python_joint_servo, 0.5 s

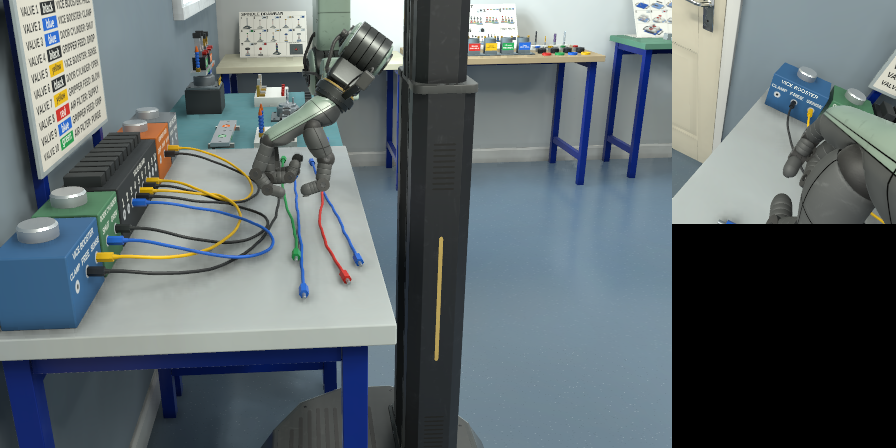R joints -98 -12 122 -39 -98 92, 162 364 1002, -1 26 -97, 100 2 0, 11, tips 22 35 129, 24 77 131, 8 53 89, -13 48 80. Torso joints 829. Base. Camera 132 1444 1357, -3 -94 -35, -100 4 -1
arm.servo_j([-1.706, -0.208, 2.129, -0.676, -1.707, 1.606])
arm.gripper.move(0.011)
arm.move_thumb(0.022, 0.035, 0.129)
arm.move_index(0.024, 0.077, 0.131)
arm.move_middle(0.008, 0.053, 0.089)
arm.move_ring(-0.013, 0.048, 0.080)
torso.move(0.829)
base.move(0.000, 0.000, 0.000)

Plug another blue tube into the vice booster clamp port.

arm.servo_j([-1.706, -0.209, 2.128, -0.676, -1.706, 1.608])
arm.move_index(0.023, 0.077, 0.131)
arm.move_middle(0.008, 0.052, 0.089)
torso.move(0.788)
